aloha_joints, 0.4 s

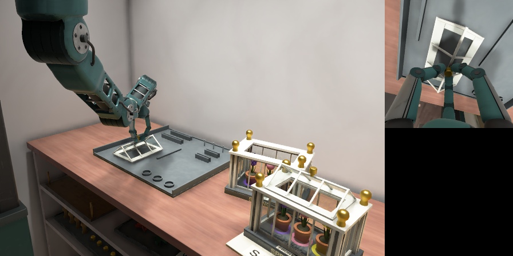R joints -31 41 62 32 -79 127, 525 338 84, 0 1 -100, -9 -100 -1, 15, tips 0 -17 153, 13 8 154, -14 8 153. Torso joints 706. Base. Camera -224 -667 573, 69 64 -34, 69 -73 2
[-0.544, 0.722, 1.082, 0.562, -1.375, 2.221, 0.10, 0.000, -0.017, 0.153, 0.013, 0.008, 0.154, -0.014, 0.008, 0.153, 0.706, 0.000, 0.000, 0.000]

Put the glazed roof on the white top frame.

[-0.539, 0.717, 1.110, 0.557, -1.390, 2.239, 0.00, 0.000, -0.006, 0.149, 0.001, 0.000, 0.147, -0.005, 0.002, 0.148, 0.706, 0.000, 0.000, 0.000]
